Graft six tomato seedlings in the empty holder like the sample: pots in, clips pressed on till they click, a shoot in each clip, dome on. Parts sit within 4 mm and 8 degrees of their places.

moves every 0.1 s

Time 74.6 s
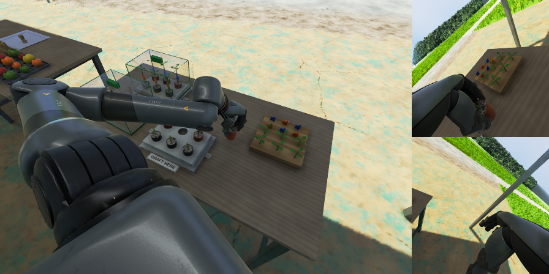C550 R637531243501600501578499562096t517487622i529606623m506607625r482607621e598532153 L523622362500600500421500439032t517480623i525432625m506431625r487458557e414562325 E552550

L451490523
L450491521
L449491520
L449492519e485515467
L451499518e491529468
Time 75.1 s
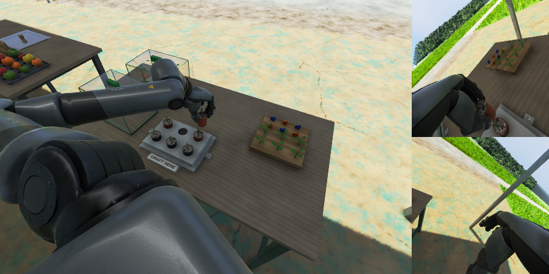C550 R637531243501600501578499562096t517487622i529606623m506607625r482607621e598532153 L494616375501600500421501438032t517480623i525432625m506431625r487458557e401564307 E552550

L453510517e495524474
L460522515
L472533510
L485534505
L495527502
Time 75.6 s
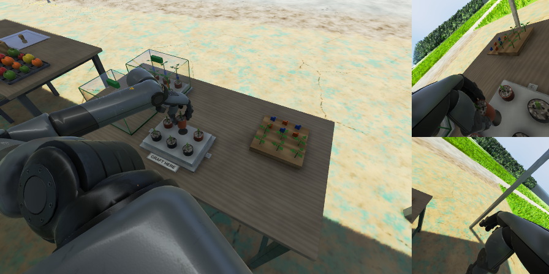C550 R637531243501600500578499562096t517487622i529606623m506607625r482607621e598532153 L476627381500600500421500438032t517480623i525432625m506431625r487458557e400572298 E552550

L500516501
L500506500
hold
L500500499
hold
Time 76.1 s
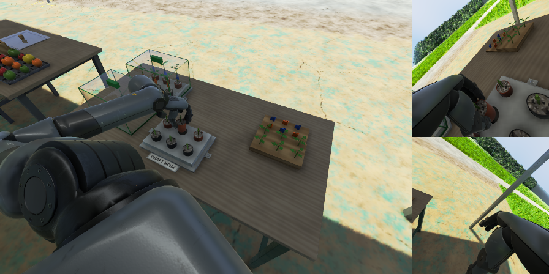C550 R637531243501600500578499562096t517487622i529606623m506607625r482607621e598532153 L475633381500600500421500438032t517480623i525432625m506431625r487458557e400573298 E552550

L501503500
L502508500
L502513501
L501515501
L500515500
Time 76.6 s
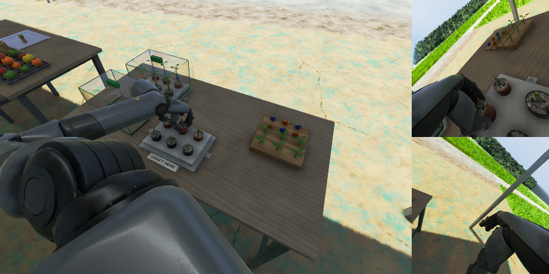C550 R637531243501600500578499562096t517487622i529606623m506607625r482607621e598532153 L476638382500600500421500438032t517480623i525432625m506431625r487458557e401575298 E552550

L500513499
L500509500
hold
hold
hold
L500502500t501491499i500504499m500504499
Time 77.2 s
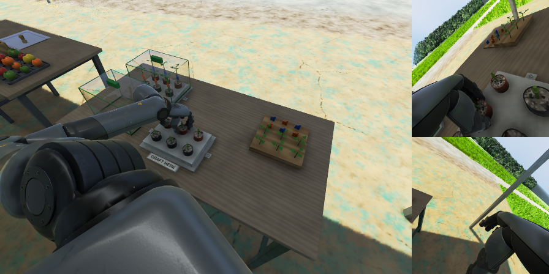C550 R637531243501600501578499562096t517487622i529606623m506607625r482607621e598532153 L476642382500600501421500438033t517481624i525432625m506431625r487458557e402577299 E552550

Lt500497500i500501500m500501500
Lt500501500i500499500m500499500
Lt500501500i500498500m500499500
Lt500502500i500498500m500498500
Lt500502500i500497500m500497500
Lt500505500i501493500m500493500r500501501
Lt500507500i501489500m500490500r500501505
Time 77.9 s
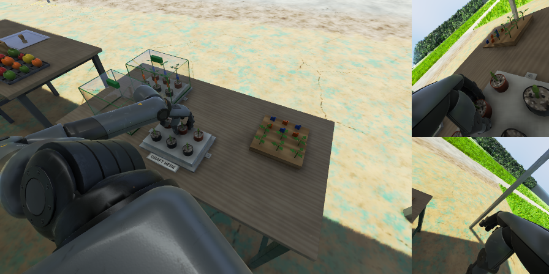C550 R637531243501600500578499562096t517487622i529606623m506607625r482607621e598532153 L476642382500600500421500438038t516483624i526429625m506428625r487458557e402577298 E552550

Lt500504500i501491500
Lr500501506
Lr500501505
Lr500501504
Lr500500503
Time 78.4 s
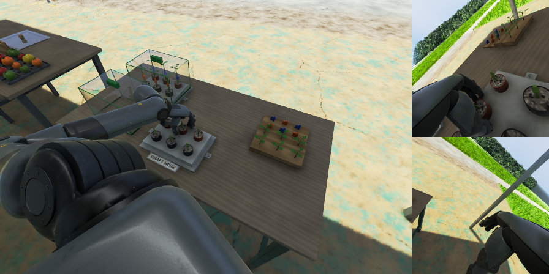C550 R637531243501600500578499562096t517487622i529606623m506607625r482607621e598532153 L476642382500600500421500438053t516488624i527419625m506419625r487460565e402577299 E552550

hold
L500498500
L500492500
L499485500
L499478500
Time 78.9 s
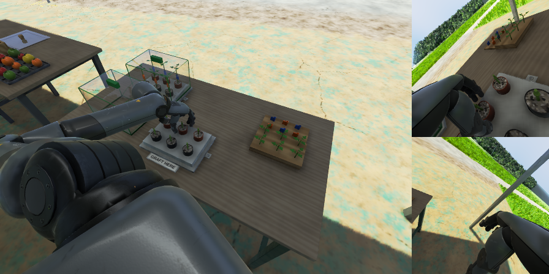C550 R637531243501600500578499562096t517487622i529606623m506607625r482607621e598532153 L476638382500600500421500438053t516488624i527419625m506419625r487460567e402576298 E552550

L500473500
L501476499
L500483500
L500491501
L500497500
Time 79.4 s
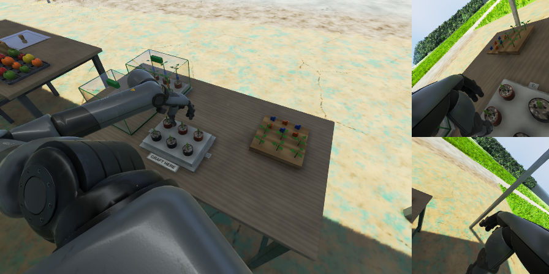C550 R637531243501600500578499562096t517487622i529606623m506607625r482607621e598532153 L476628382500600500421500438053t516488624i527419625m506419625r487460567e400572298 E552550

hold
hold
L504493501t501497500i500503500m500504500
L510486502500499500500t501491500i499508500m500509500
L524487505500497500500t500488500i499512500m500513500e506496518
L538492508500495500500t500489500i499512500m500513500
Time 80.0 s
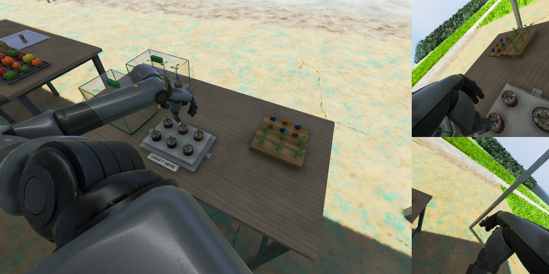C550 R637531243501600501578499562096t517487622i529606623m506607625r482607621e598532153 L481624383500600500422500437039t517481624i526426625m506427625r487460567e402571302 E552550

L547498510500494500500t500490500i499506500m500506500
L550503510500494500500t500497500i499506500m500505500
L551506510500494500500t500497500
L551507510500494500500t500500499i500502499m500503499
L551508510500494499500t500494499i500504499m500504499r500500499
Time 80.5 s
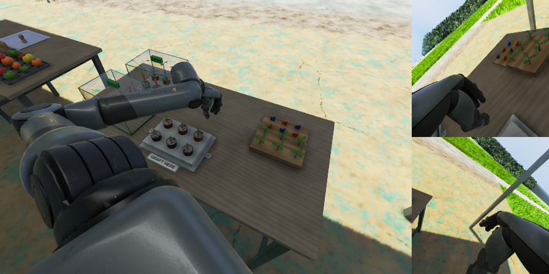C550 R637531243501600500578499562096t517487622i529606623m506607625r482607621e598532153 L507626388499600499430499428021t517473624i525435625m506436625r487460567e415574321 E552550

L551508510501494499500t500499500i500501500m500501500r500501500
L551508510501494500500t500496500i500503500m500502500r500500499
L552508510500494499500t501494498i500503499m500502498r500500497
L552508509500495499500t500500501i500499500m500499500r500499500
L552508509500495500500t500502500r500500501
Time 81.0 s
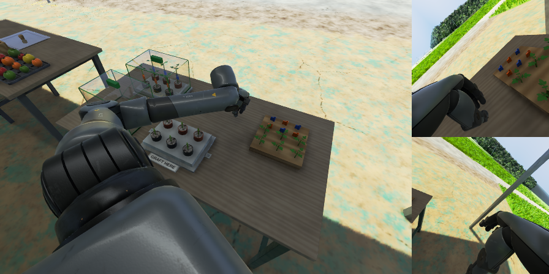C550 R637531243501600500578499562096t517487622i529606623m506607625r482607621e598532153 L535630393500600500439500421012t517467622i525439624m506439623r487460565e438584335 E552550

L552508509500494500500m500497501
L552508509501494499500t500501500
L552509508501494499500
L551510508500494500500
L547511508500495500500
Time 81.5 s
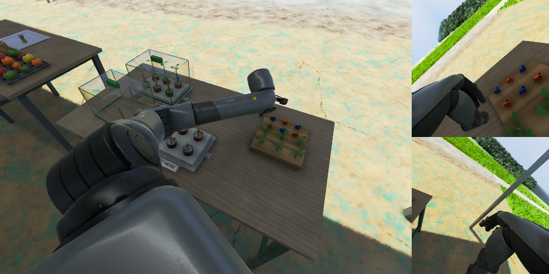C550 R637531243501600500578499562096t517487622i529606623m506607625r482607621e598532153 L562634399499600500448499414018t517470623i525436625m506436624r487460566e467591339 E552550

L541512507501496499500
L529513504501497499500
L517512502
L507508501
hold
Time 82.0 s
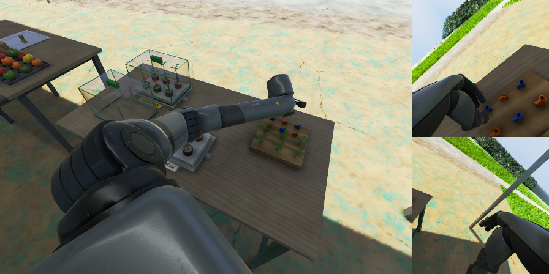C550 R637531243501600500578499562096t517487622i529606623m506607625r482607621e598532153 L576639401500600500452500412018t517470623i525436625m506436624r487460566e483592337 E552550

hold
hold
L500505503
L501509506
L502512506
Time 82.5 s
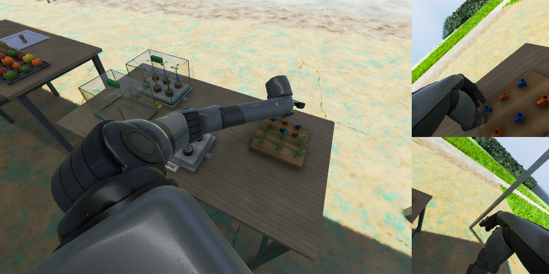C550 R637531243501600501578499562096t517487622i529606623m506607625r482607621e598532153 L576641402500600500452500412018t517470623i525436625m506436624r487460566e484592337 E552550

L501513505
L500513503
L500511500
L500506499
hold
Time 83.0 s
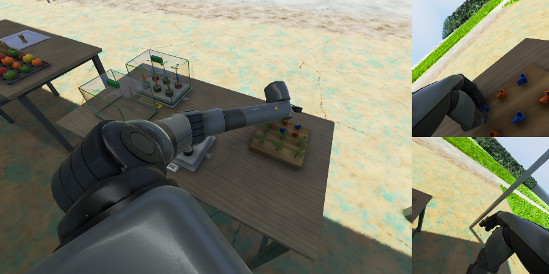C550 R637531243501600500578499562096t517487622i529606623m506607625r482607621e598532153 L576647404500600500452500412018t517470623i525436625m506436624r487460566e486593336 E552550

hold
Lt500498500i500502500m500503500
Lt500496500i500505500m500505500
Lt500496500
Lt500496500i500505500m500505500
Lt500496500i500505500m500505500
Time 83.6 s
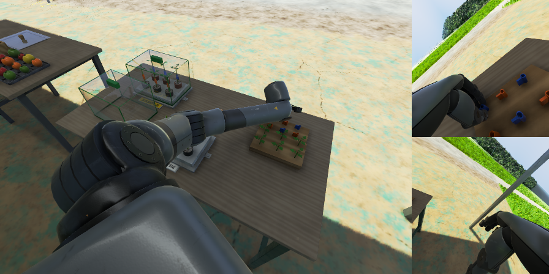C550 R637531243501600500578499562096t517487622i529606623m506607625r482607621e598532153 L576647404500600500452500412008t517466623i525441625m506442625r487460566e486593336 E552550

Li500505500m500505500
Lm500505500
Lt500499500i500502500m500501500
Lt500495499i500503499m500501499r500500499
Lt501493497i500504498m500501498r500500497
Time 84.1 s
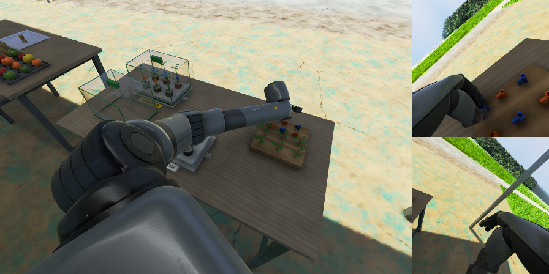C550 R637531243501600500578499562096t517487622i529606623m506607625r482607621e598532153 L576647404500600500452500412004t517465624i524443625m506446624r487460566e486593336 E552550

L500499500
L500494500t501493498i500505498m500503499r500500497
L498487500r500500497
L490483497
L480482492499501500500r500500497
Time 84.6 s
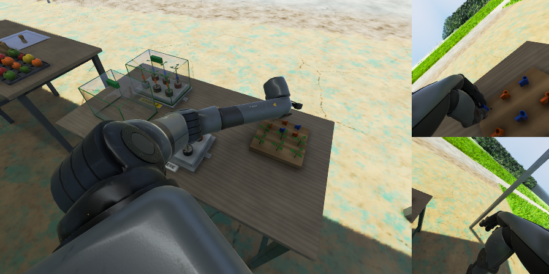C550 R637531243501600500578499562096t517487622i529606623m506607625r482607621e598532153 L573642403500600501452500412002t517464623i524443625m506447624r487460561e483592337 E552550

L468483489500503500500e457500505
L459484486500505499500e447499503
L454487484500505499500i499506498r500499498e443497499
L453488483500504500500
L453489483500504500500
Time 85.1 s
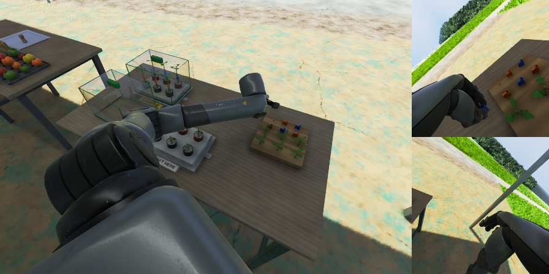C550 R637531243501600500578499562096t517487622i529606623m506607625r482607621e598532153 L551634395502600501446502416002t517464623i524444625m506447624r487459558e457592337 E552550

L453489483499504499500
L453490484499504499500
L453490484500504500500
L453489483500505500500
L453489483500505499500
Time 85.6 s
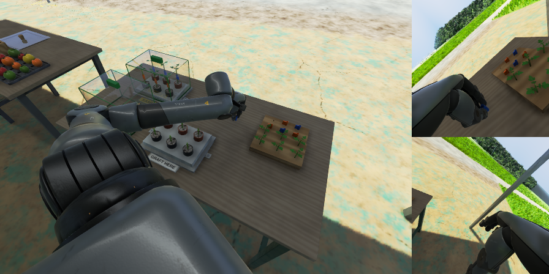C550 R637531243501600500578499562096t517487622i529606623m506607625r482607621e598532153 L529629387503600502440503420002t517464623i524444625m506447624r487459558e429583330 E552550

L453489484500504499500
L453490484500504500500
L453490484500504500500
L453491484500504500500
L456493485500504500500
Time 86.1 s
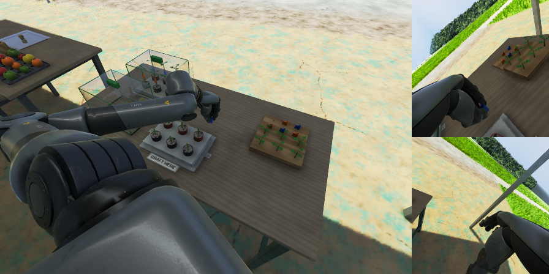C550 R637531243501600500578499562096t517487622i529606623m506607625r482607621e598532153 L502623377505600502433505426002t517464623i524444625m506447624r487459558e408574312 E552550

L462497487500504500500
L472502491
L483505495
L493504499500500500500
L498502500
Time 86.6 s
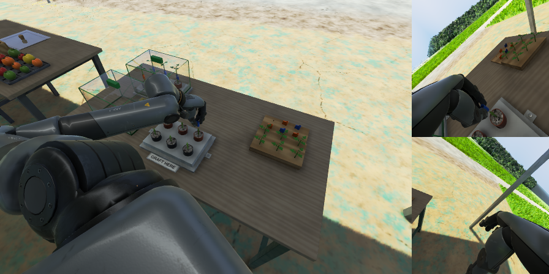C550 R637531243501600500578499562096t517487622i529606623m506607625r482607621e598532153 L491624374505600502431505428002t517464623i524444625m506447624r487459558e401571300 E552550

hold
hold
L500503498499500501500
L500506497
L500507499500500501500e500498502
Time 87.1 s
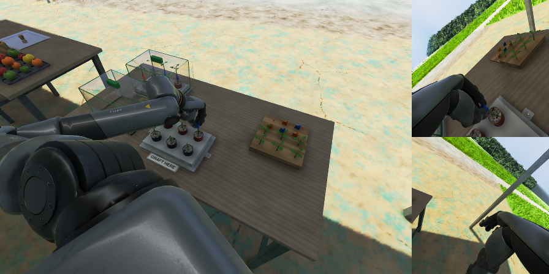C550 R637531243501600500578499562096t517487622i529606623m506607625r482607621e598532153 L491626373504600501431504428002t517464623i524444625m506447624r487459558e401571300 E552550

L500507502
L500506503
L501504503
L500504501
L500504499
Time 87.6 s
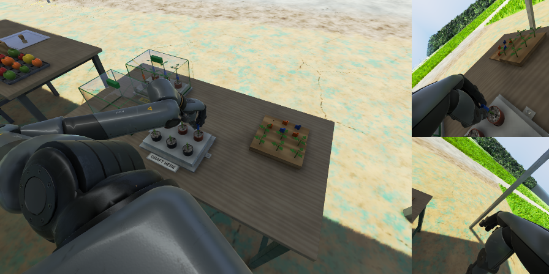C550 R637531243501600500578499562096t517487622i529606623m506607625r482607621e598532153 L491629374504600502431504428002t517464623i524444625m506447624r487459558e401571301 E552550

hold
L500501499
hold
Lt501493498m500501500r500499500
Lt501491497i499506498
Lt502485495i499509497m500505498
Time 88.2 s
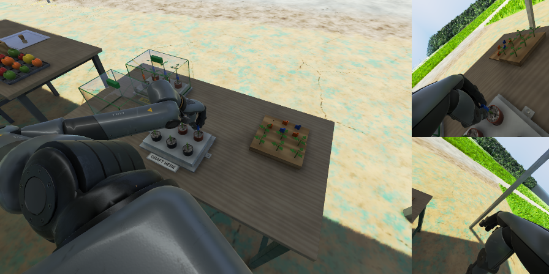C550 R637531243501600500578499562096t517487622i529606623m506607625r482607621e598532153 L491629374504600502431504428002t517464623i524444625m506446624r487458558e401572301 E552550

L500501500t503480493i499512496m500507496
L500503500r500499499
L500505500i499513495m500506497
L499506500t503484494i499512495m500505498
L499508500t504482493i499513495r500500499
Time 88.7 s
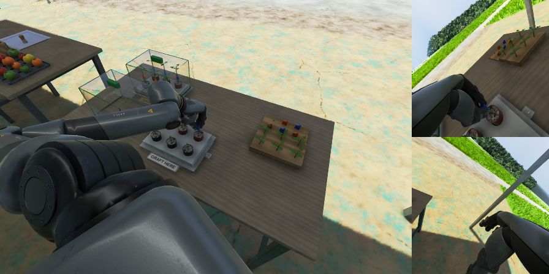C550 R637531243501600501578499562096t517487622i529606623m506607625r482607621e598533153 L491630374504600502431504428000t516462623i524444625m506448623r486457557e401572302 E552550

L499510500
L499511500
hold
hold
L500505500
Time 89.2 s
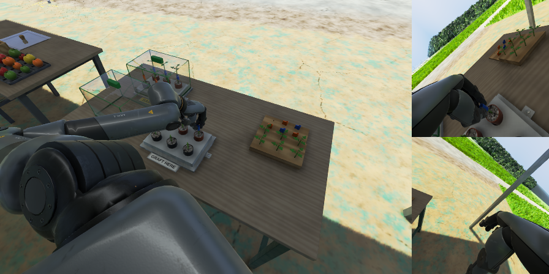C550 R637531243501600501578499562096t517487622i529606623m506607625r482607621e598533154 L492630375504600503431505428000t516462623i524444625m506448623r486457557e402573302 E552550

L499501500
L499497500
L500494500
L500494500t504485494i499512495m500504498
Lt503488496i499511496m500502499
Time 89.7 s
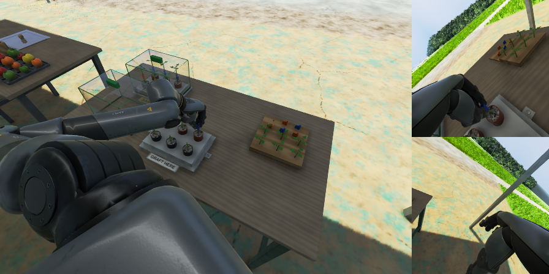C551 R637531243501600500578499562096t517487622i529606623m506607625r482607621e598532153 L491628374504600502431504428000t517462623i524443625m506448624r486457557e401571301 E552550

hold
hold
L500502501
L500504502
L500504502
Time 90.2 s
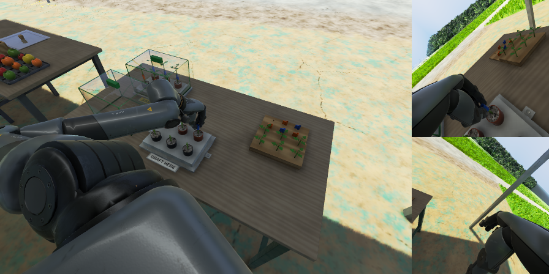C550 R637531243501600500578499562096t517487622i529606623m506607625r482607621e598532153 L491629374504600501431504428001t517463623i524443625m506448624r486457557e401572301 E552550

L500504500
L500503500
L500503500t503486496
Lt503484494i499512495m500503498
L499503500t504482494i499513495m500504498
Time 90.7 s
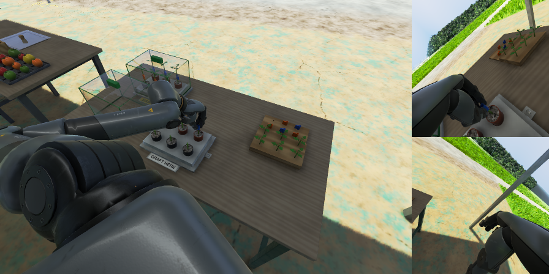C550 R637531243501600501578499562096t517487622i529606623m506607625r482607621e598532153 L491630375504600502431504428000t517462623i524443625m506448623r486457557e401572302 E552550

Lt504482493i499514495m500505498
hold
Lt503486495i499511496m500503499
Lt501495499i500504499m500501500
Lt500501500i500499500m500499500
Lt500501500i500498500m500498500
Lt500501500i500498500m500497500
Lt500502500i500498500m500497500
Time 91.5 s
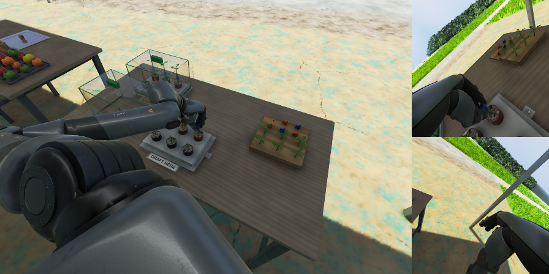C550 R637531243501600500578499562096t517487622i529606623m506607625r482607621e598532153 L491630374504600502431504428004t516464623i525441626m506446624r486457557e401572301 E552550

Lt500506500i501493500m500493500r500501502
Lt501508500i501494499m500492500r500501505
Lt501506500i500496499m500493501r500503506
Lt500502500r500502506
L500499500t500499500m500498501r500501505
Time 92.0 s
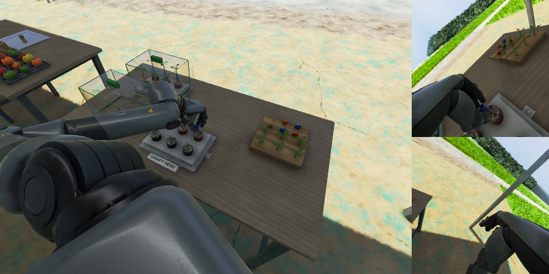C550 R637531243501600501578499562096t517487622i529606623m506607625r482607621e598532153 L491630374504600502431504428019t517472623i525436625m506437624r487460562e401572301 E552550

L500492500r500500504
L502484500m500499500
L513483501
L527486503500499500500
L539493506499497501500
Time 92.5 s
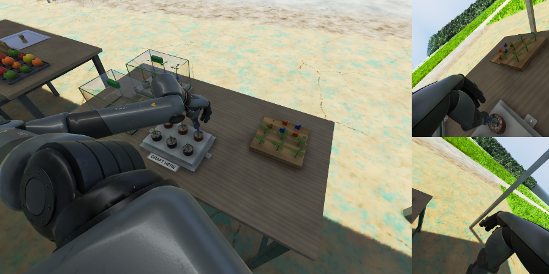C550 R637531243501600501578499562096t517487622i529606623m506607625r482607621e598532153 L497624375504600502431504427018t517470623i525436625m506436625r487460566e403572306 E552550

L547500507499495501500
L551503507500495500500
L551504506500495500500
L550505505500496500500
L550505505500496500500
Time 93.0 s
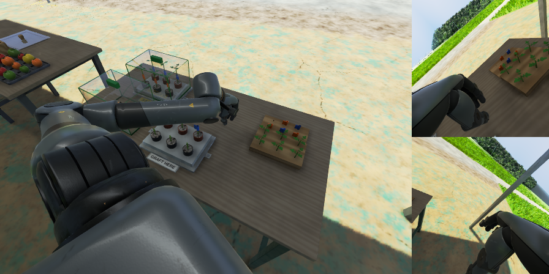C550 R637531243501600500578499562096t517487622i529606623m506607625r482607621e598532153 L523625378502600501438502421018t517470623i525436625m506436625r487460566e421577327 E552550

L550506506500496500500
L551506506500496500500
L551505506500496500500
L551504505500496500500
L551504505500496500500
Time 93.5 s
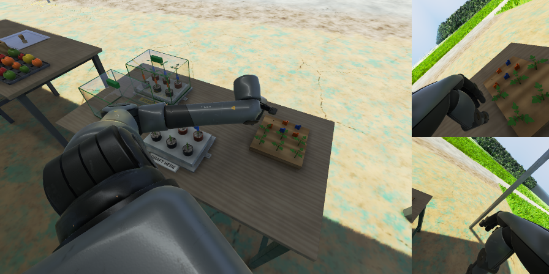C550 R637531243501600500578499562096t517487622i529606623m506607625r482607621e598532153 L547628381501600500444501417018t517470623i525436625m506436625r487460566e448588337 E552550

L551505505500496500500
L550507506501496500500
L548510506501495500500
L543514505500496500500
L535517504500497500500
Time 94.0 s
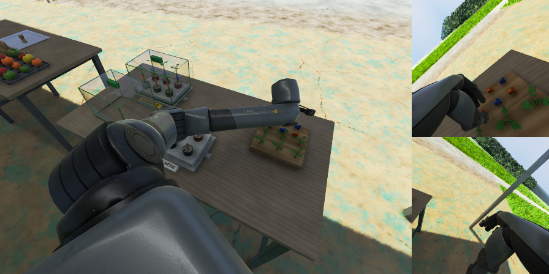C550 R637531243501600500578499562096t517487622i529606623m506607625r482607621e598532153 L576633384499600500452499412018t517470623i525436625m506436625r487460566e476592338 E552550

L522517503
L510515502
L502509501
hold
L499501500
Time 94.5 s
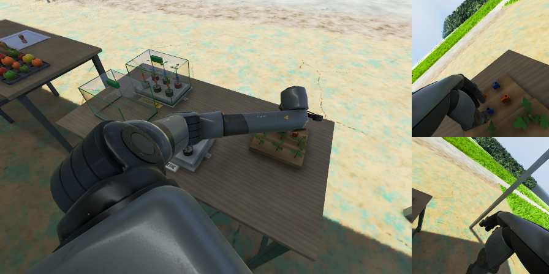C550 R637531243501600500578499562096t517487622i529606623m506607625r482607621e598532153 L582639385499600500453500412018t517470623i525436625m506436625r487460566e484593336 E552550

hold
L499501500
L500505502500501500500
L500509504500502500500e500498501
L501512503
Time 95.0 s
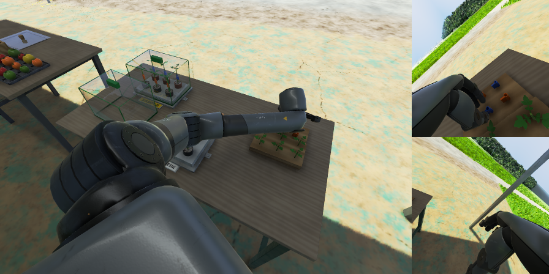C550 R637531243501600500578499562096t517487622i529606623m506607625r482607621e598532153 L582642386500600500451500413018t517470623i525436625m506436625r487460566e484593336 E552550

L500513502
L501512501
L500510500
L500506499
hold
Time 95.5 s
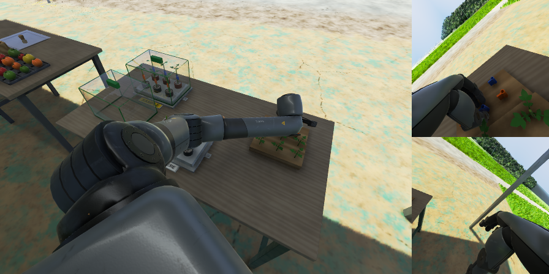C550 R637531243501600500578499562096t517487622i529606623m506607625r482607621e598532153 L582647386500600500451500413018t517470623i525436625m506436625r487460566e484595335 E552550

hold
hold
Lt500495500i500505500m500505500
hold
Lm500505500
Lt500496500i500505500m500506500
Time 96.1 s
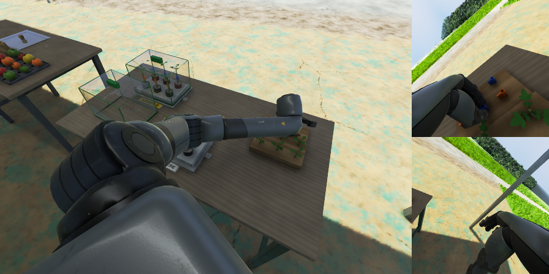C550 R637531243501600500578499562096t517487622i529606623m506607625r482607621e598532153 L582647386500600500451500413008t517466624i525440625m506441625r487460566e484595335 E552550

Lt500496500i500505500m500505500
Lt500496500i500505500m500506500
Lt500499499i500501499m500501499
Lt501495498i500503498m500502498r500500499
Lt501493497r500500497
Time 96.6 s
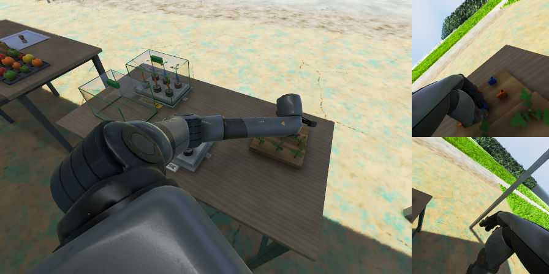C550 R637531243501600500578499562096t517487622i529606623m506607625r482607621e598532153 L582647386500600500451500413003t517464623i524443624m506446624r487460566e484595335 E552550

Lt501493498
L500496500i500504499m500501500r500500497
L500490500r500500497
L498480500t500495499
L495471500r500500497
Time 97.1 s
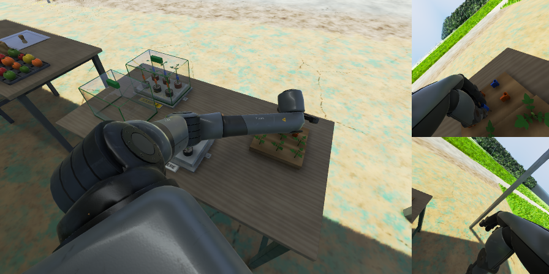C550 R637531243501600500578499562096t517487622i529606623m506607625r482607621e598532153 L582643386500600500451500413002t517463623i524442625m506446624r487460562e484594336 E552550

L484466500
L469466499500500499500
L457473498r500499498e454492508
L449482498
L445490498500500500500
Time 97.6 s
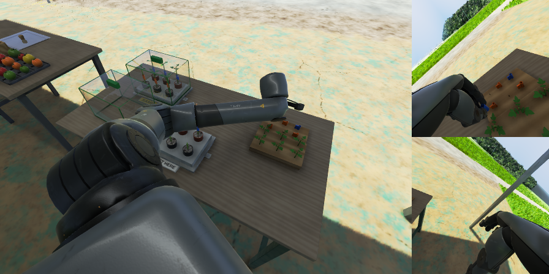C550 R637531243501600500578499562096t517487622i529606623m506607625r482607621e598532153 L562627386501600501451501413002t516463623i524442625m506446624r487459558e465590339 E552550

L444494498
L444496498500500499500
L443496498
L443497498
L444496498500500500500
